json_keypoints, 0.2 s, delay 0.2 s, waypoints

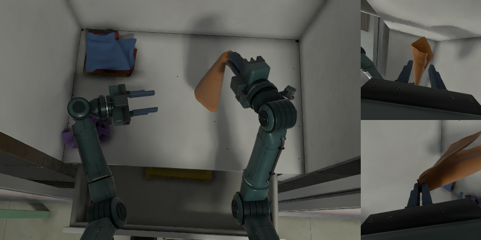R 617 -107 1134, 81 37 -46, -49 0 -87, 7. L 564 103 937, 24 -95 -21, 97 24 3, 41. Base. Camera 237 15 1916, 27 0 -96, 5 -100 1
{"right": {"points": [520.0, -151.2, 1188.9, 623.8, -107.2, 1145.5, 610.6, -107.3, 1122.2]}, "left": {"points": [535.7, 216.9, 962.6, 593.9, 110.3, 938.5, 534.5, 95.9, 936.3]}, "base": [0.0, 0.0, 0.000]}

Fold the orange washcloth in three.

{"right": {"points": [520.0, -151.1, 1189.2, 623.3, -107.2, 1144.9, 611.0, -107.3, 1123.3]}, "left": {"points": [535.2, 217.1, 963.2, 593.4, 110.5, 938.7, 534.0, 96.2, 936.1]}, "base": [-0.2, 0.0, 0.000]}
